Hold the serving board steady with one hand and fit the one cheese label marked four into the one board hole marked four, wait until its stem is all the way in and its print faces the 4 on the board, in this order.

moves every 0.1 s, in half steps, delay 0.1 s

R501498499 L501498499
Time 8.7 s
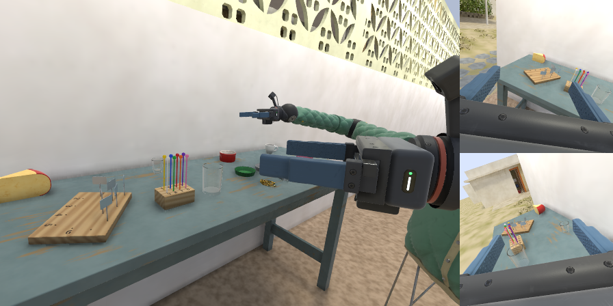C514 R520522502408507462462508592110e682537578 L515518318410507544544504590110e622568196

R501492499 L501494499
R503482497e492492500 L503482497e494492503
R504468498e492474500 L503468497e497474503
R504456498e492462500 L504456498e497462503
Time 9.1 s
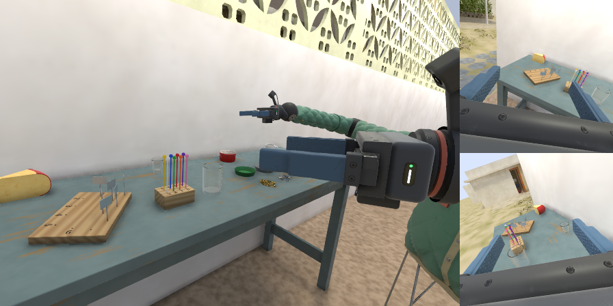C514 R519519502408507462462509592110e682536578 L515515318410507544544504590110e621567196

R504446498e489462501 L504450498e492460503
R501446499e487468502 L501448499e487464505
R500450500e487468502 L501448499e487464505
R501452499e489466501 L501454499e492464503
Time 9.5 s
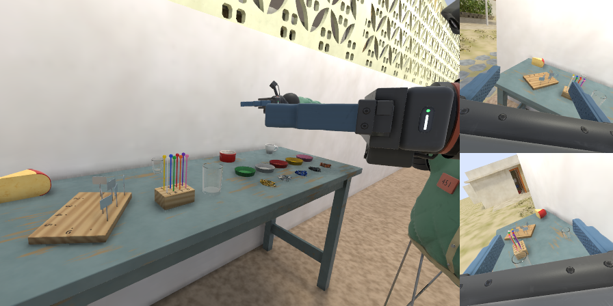C514 R520508502408507462462508592110e682526578 L515504318410507544544503590110e621557196

R504462498e492470500 L503462497e494468503
R504464498e490474502 L503464497e494472503
R501464499e489474501 L503464500e493472505
R501458499e489468501 L503460500e494468503
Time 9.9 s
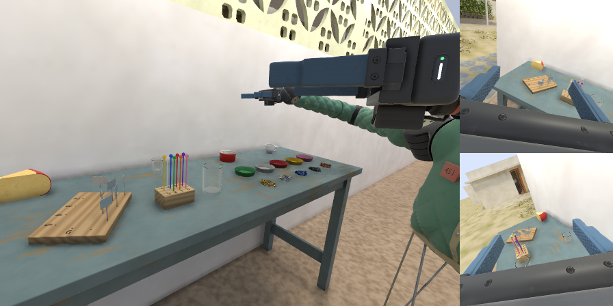C514 R520500502408507462462508592110e682518578 L515496318410507544544504590110e621548196

R501458499e490466502 L503458497e494466503
R504460498e490468502 L503460497e494468503
R504464498e492468500 L503464497e497468503
R503470497e492468500 L501472499e500470503
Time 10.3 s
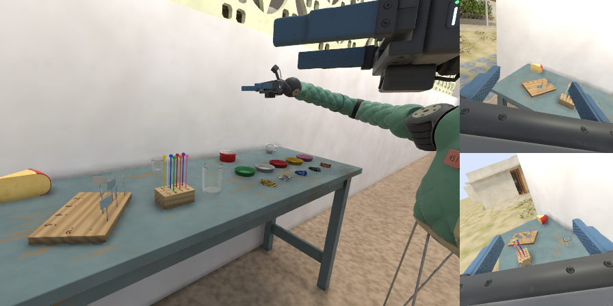C514 R520492502408507462462508592110e682509578 L515488318410507544544504590110e621540196

R503486497 L501486499
hold
R501498499
hold
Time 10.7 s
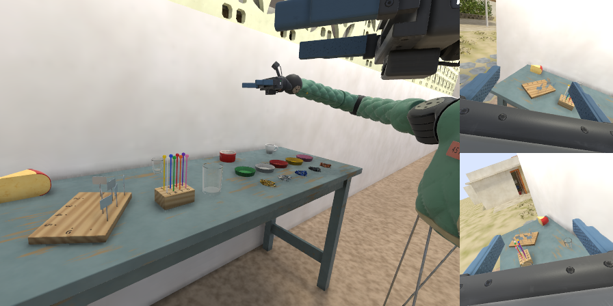C514 R520490502408507462462508592110e682504578 L515485318410507544544504590110e622535196

hold
R488506489503496500460 L488506511501504501460
R469518477504494498460 L467518524501508501460
R447536466504490496460 L443530540501514501460
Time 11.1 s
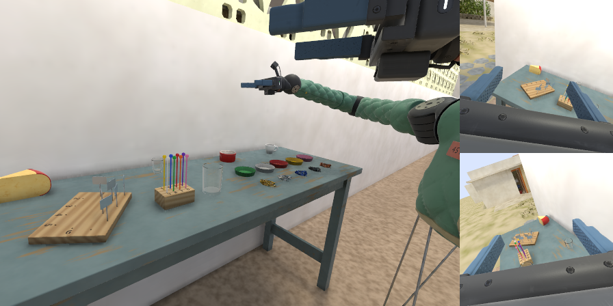C514 R518490501409508460461507592107e680506578 L513486320411507546546503589092e620537197

R434544457505486494460e399576498 L429538552503518500469
R431546454508486494460e390584490 L425542556504518501500
R434544454508486494460e393576484 L429540555503518503500
R434544451507486495460e391566477 L430538553503518503500
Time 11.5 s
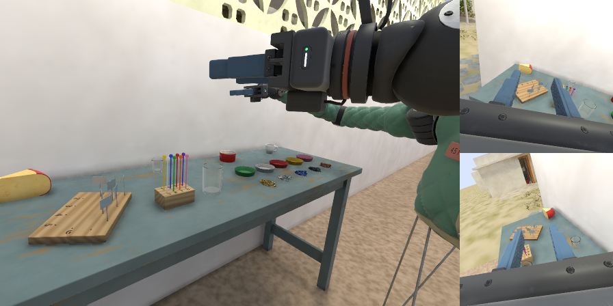C514 R502501492414514452452505588030e661520578 L496496332418505557557502582050e606549206

R432542452508486497500 L428540553503520503500
R430546453508486494500 L426540555503520503500
R431548454508486494500 L426540555504518501500e441500541
R432546452507486495500 L428540553503518500500e442474531
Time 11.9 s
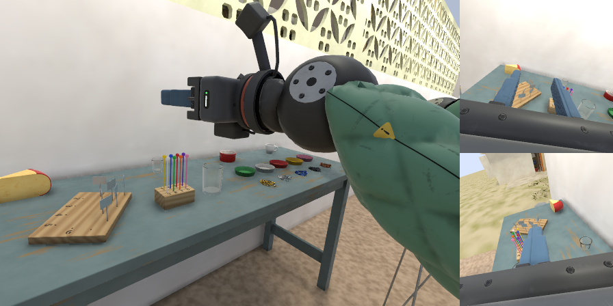C514 R489511483419520444444503583000e640533572 L482504343426503567567501574050e593555216

R437540456507486495500 L433536550500516500500
R456528468506490497500 L454526533500512500500
R476514481504494498500 L477512520500506500500
R488506486 L488504511499504501500e479480511
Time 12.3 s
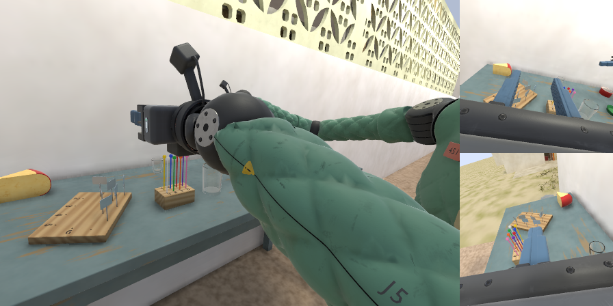C514 R474521474426526437435501576000e623541565 L466513354435503576576500565050e582550222

R488506489501498499500 L488506513499504499500e478464507
R485508489501496499500 L487506515499504499500e476446503
R482512487501496499500 L484510515499504499500e476432500
R484510488501498499500 L484508515499504499500e475420501
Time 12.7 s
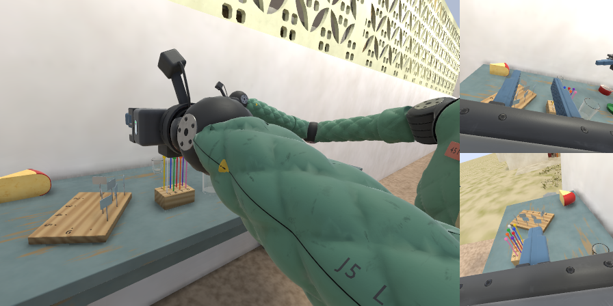C514 R470523471429527435433500574000e619543562 L462515357437504578578501563050e579542222

R485508489504498498500 L485506513499504499500e476404500
R488506489503496500500 L489506515499504499500e474404508
R488504489501496499500 L491504513499504499500e475404510
R490504491501498499500e478512486 L492504512497502500500e477402514
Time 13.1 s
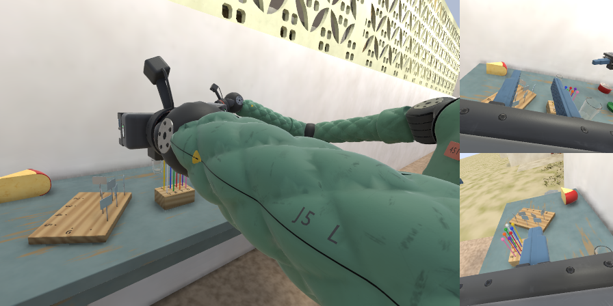C514 R467526469430529434431500573000e614545560 L458517361440505580580500560050e575524221

R490508491e472512483 L492506515497502500500e474402520
R490504491501498499500 L494506519499504499500e472390531
R490506491501496499500 L492506512497502497500e475388534
R490506493 L492502509e478414534
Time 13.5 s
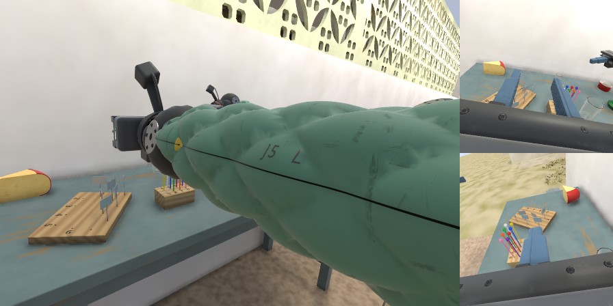C514 R464528467432530434430500572000e611546558 L456519363441505581581501559050e572504224

R490504493503498500500 L493502510497502500500e476448532
R490506491 L494506513496504499500e475462534
R489504488501498499500 L492506515e475466534
R491506489501498499500 L492506515499502499500e475470534
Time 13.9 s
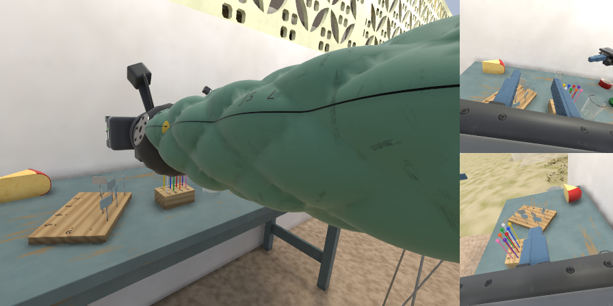C514 R461530465433532432429499570000e608547556 L453520365443508582582502557050e569491228

R477512484503494500500 L477512525494504497500e460456556
R450530468506490497500 L454526550488510495500e437430597
R431546457508486494500 L438536571483514492500e422418631
R428550457508486494500 L434540575480514490500e425428642
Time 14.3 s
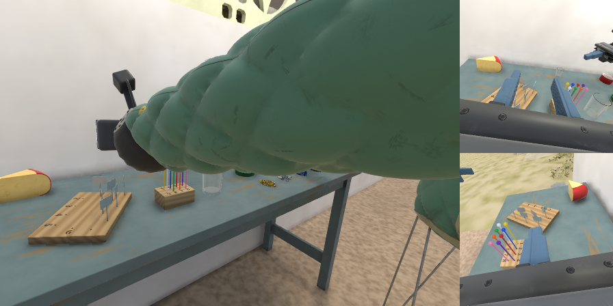C514 R453535460438535430425499566000e600550550 L445525374448514584585503552050e562482239

R433548455507486495500 L439536574478512488500e431440651
R435542455507486495500 L441532571477512490500e434458656
R435540455508486494500 L443530569475510491500e438478657
R432544452508486494500 L441534574474510490500e441500660
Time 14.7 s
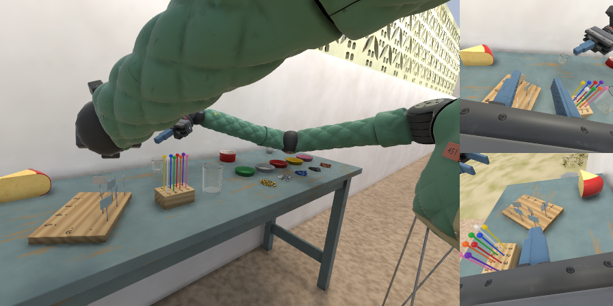C514 R437547451449541425417499556000e584553535 L430534390459533585591504542050e548467267

R434548454510488495500 L440536572475512488500e444530657
R437550454508488497500 L437536573475512488500e444558657
R445548456506490497500 L443538569477510490500e451578650
R458548457506494497500 L448542566477510490500e456602649
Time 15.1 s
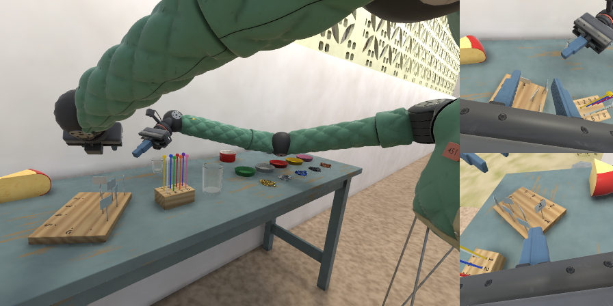C514 R422559441458547422412500547000e568552517 L415543406471552581595503532050e538469298

R468544461504498498500 L462548554478510491500e464620635
R477542463503498500500 L478554539483508492500e473626613
R484538467 L491552525487506494500e482618592
R490526475 L499542513491504498500e485602570
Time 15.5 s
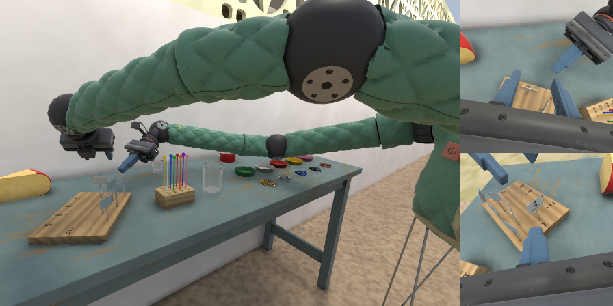C514 R414570432462549422410500544000e560553504 L407555418482565573597500524050e531485322

R495514485 L502524504496502499500e494582554
R500502494
hold
hold
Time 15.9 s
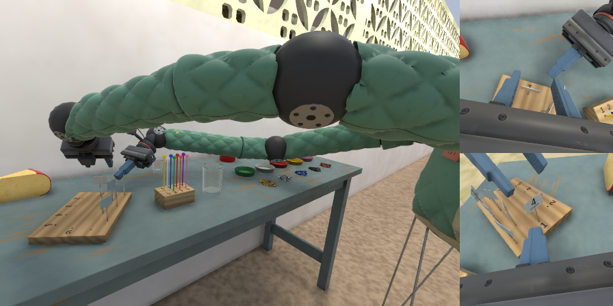C514 R413573430461550422410500544000e559554500 L406559419484568572597500523050e530493327

L504498498
hold
hold
R503492497
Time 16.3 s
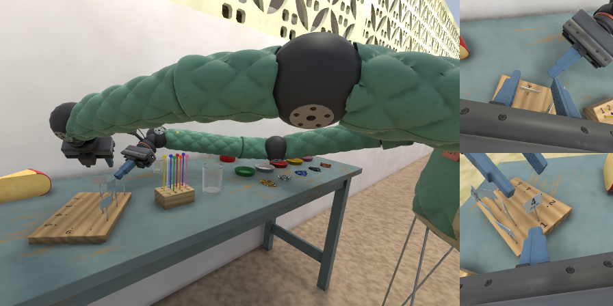C514 R413573430461550422410500544000e559554500 L406560420484568572597500523050e530494327

R504490496
hold
L506496497
hold
hold
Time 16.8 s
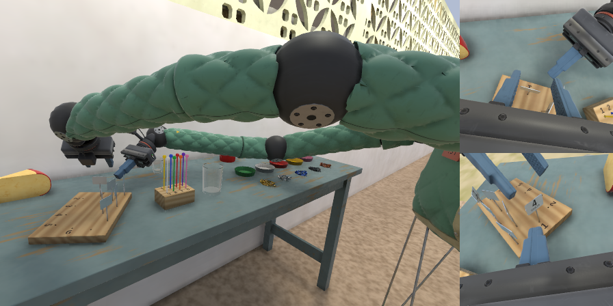C514 R413573429461550422410500544000e559554500 L406559419484568572597500523050e530494327

R495508487 L504510496
R487524472 L503530497499500501500e496576537
R481534464501500499500 L501540496
R481534467 L501538493
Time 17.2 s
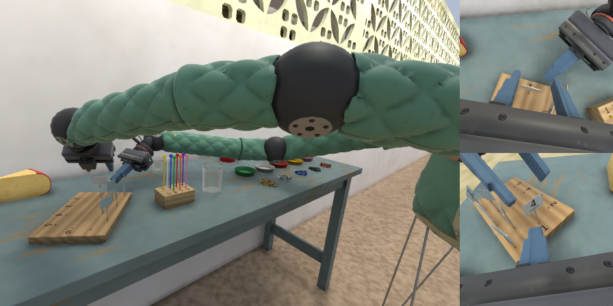C514 R411577426461550422410500544000e557555497 L406564419483568571597500523050e530497327

R489528474 L504528498
R499518489500502500500 L507522498
R504508498 L507512498
hold
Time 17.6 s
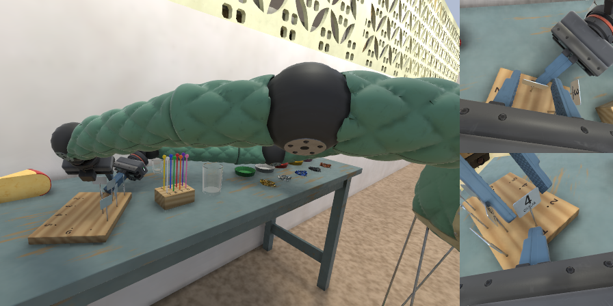C514 R408582422461550422411500545000e555556490 L406571419483568571597500523050e529502328

hold
hold
L503498497
L501496496
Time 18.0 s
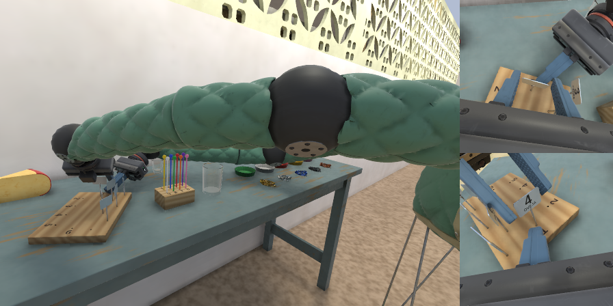C514 R408582422461549422411500545000e555556490 L406572419483568571597500523050e529503328

hold
R503504497
L506496497500500500460
L506496497500500500460
R503504500 L506498497500500500460
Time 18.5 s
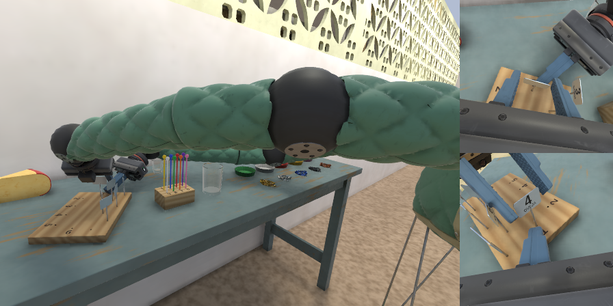C514 R408582422461549422411500545000e555556490 L406571419483568571597500523050e529504329

L506496497
L506496497500500500490
L506496497500500500490
L506494497500500500490
L506482497
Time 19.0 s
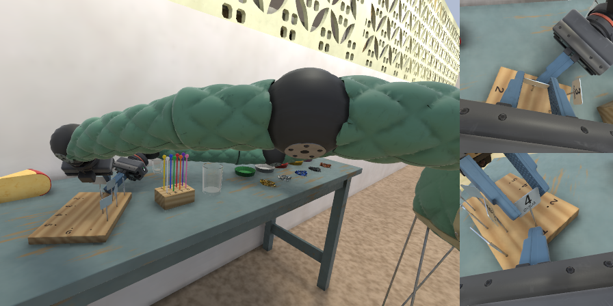C514 R408582422461549422411500545000e555556490 L406572419484568571597500523039e529504329

L504466496500498500500
L503454494500494500500
L500454492499488501500e498508511
L496468486499478501500
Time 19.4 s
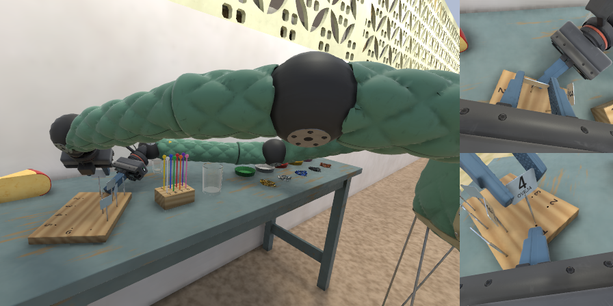C514 R408582422461549422411500545000e555556490 L405565418481568571597500526039e529499327

L493490478500468500500
L493494475500466500500
L494496473500464500500e500494494
L493496475500464500500e501498499
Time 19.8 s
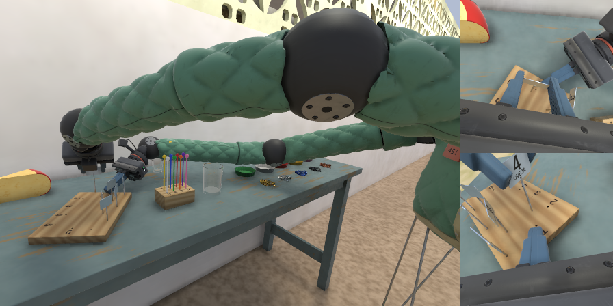C514 R408582422461549422411500545000e555556490 L403562414465569564588500548039e530490319

L493496475500464500500e501494511
L493496472500464500500e502486521
L494496473500464500500e505480534
L496496475499462501500e504476547
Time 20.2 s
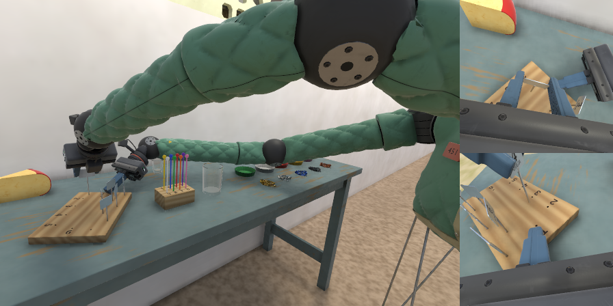C514 R408582422461549422411500545000e555556490 L401563408449568553572500570039e532481317

L496496475497464500500e504480558
L496496475499468499500e503494551
L496496478500468500500e496512534
L496498478500468500500e494524519
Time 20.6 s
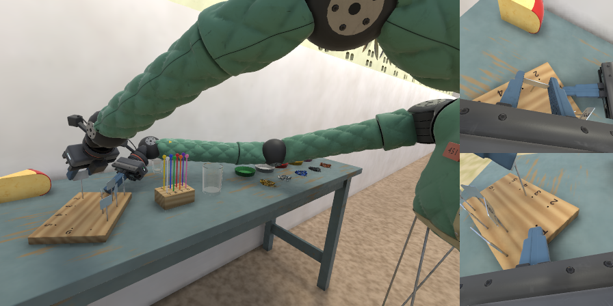C514 R408582422461549422411500545000e555556489 L400563403438569538552500586039e535470325

L499498475500468500500e489530515
L499498475500466500500e488536511
L499496475500464500500e488538511
L497496473500462500500e488540516
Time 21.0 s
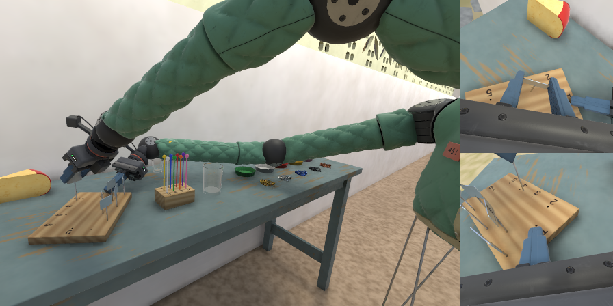C514 R408582422461549422411500545000e555556489 L398563398431569521529500596039e536467328

L499496472500462500500e490540518
L499496472499464501500e488542522
L499496472499464501500e487548520
L500498473500464500500e485554519
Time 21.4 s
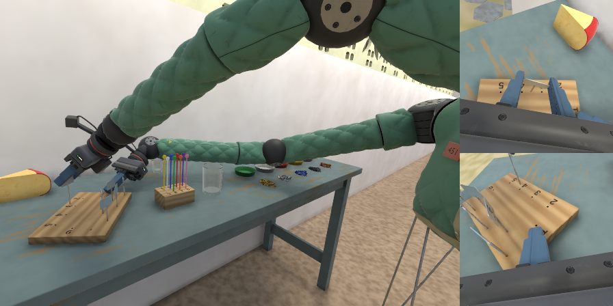C514 R408582422461549422411500545000e555556489 L397562392427569501501501600039e536468330

L502498474500468500500e485558511
L502498477500474500500e483560506
L502504483500484500500e483558506
L502506491501492501500e483554509
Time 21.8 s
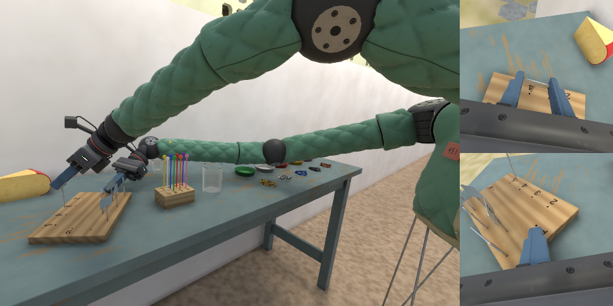C514 R408582422461549422411500545000e555556489 L397563387429569485480500598039e535472330

L503500497500496503500e489544512
L503498500e491540516
Le490538518
hold
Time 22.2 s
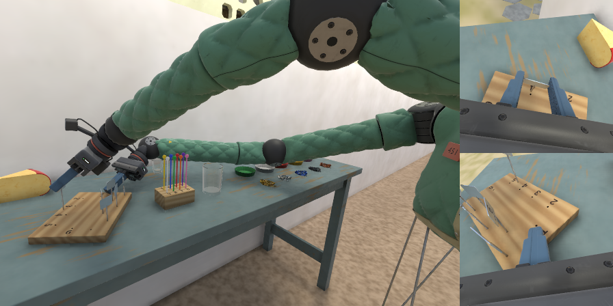C514 R408582422461549422411500545000e555556489 L397564387429568483477500597039e534475330

hold
hold
L504494496
L505494494
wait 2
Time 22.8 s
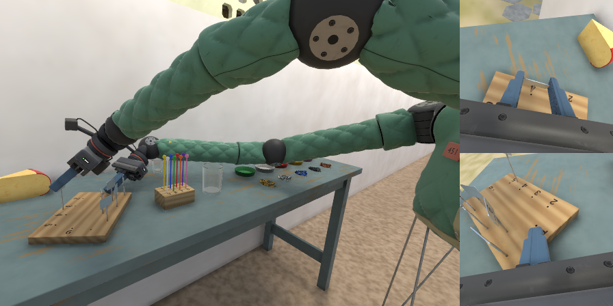C514 R408582422461549422411500545000e555556489 L397563387429568483477500597039e534474329

L503498500
L506504503
L507510504e486550509
L507512504e486556501
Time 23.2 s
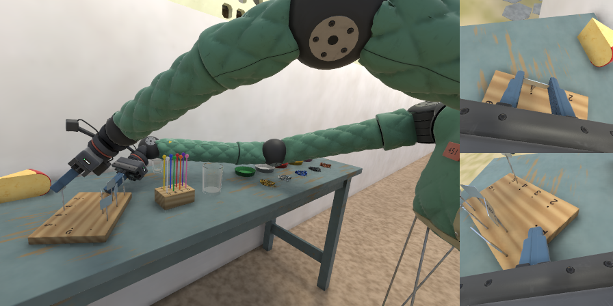C514 R408582422461549422411500545000e555556489 L397564387429568483477500597039e534475330

L504510498e487552502
L503504497
hold
hold
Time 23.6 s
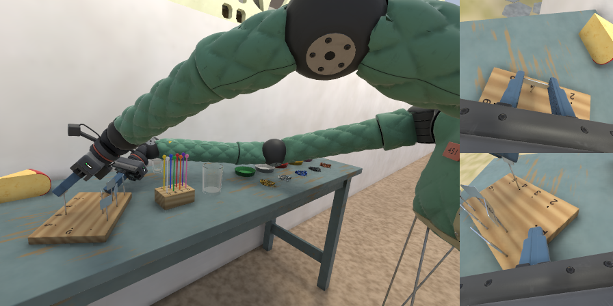C514 R408582422461549422411500545000e555556489 L398567387429568483477500597039e533478328

hold
L501500499
L501502499e489550506
L501504499e489554501
L501506496e489552503
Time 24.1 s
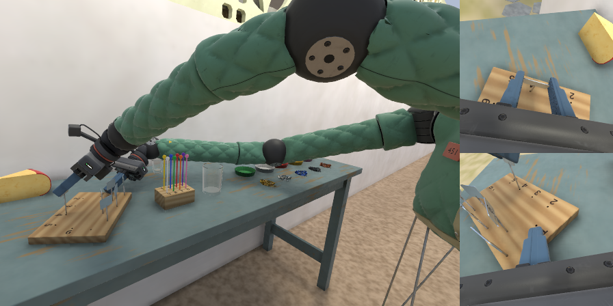C514 R408582422461549422411500545000e555556489 L398567388429568483477500597039e533480327

hold
hold
hold
hold
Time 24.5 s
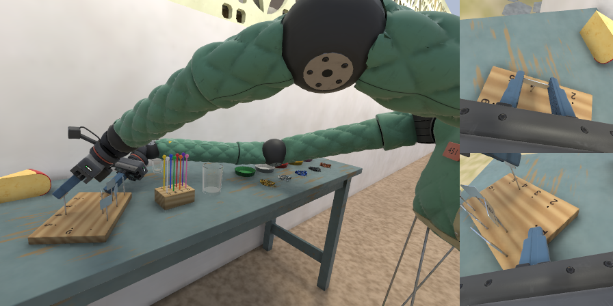C514 R408582422461549422411500545000e555556489 L398568388429568483477500597039e532482325

L504502498
L503506497e490548508
L503510497e489556503
L503510497501500499500e490554505
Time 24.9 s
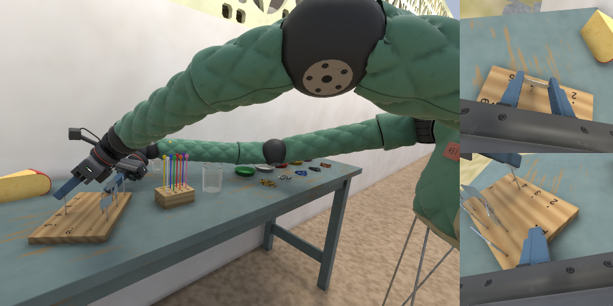C514 R408582422461549422411500545000e555556489 L398570388429568483477501597039e532483325

L501508499e491552510
L503506500e492552509
L504504498
hold
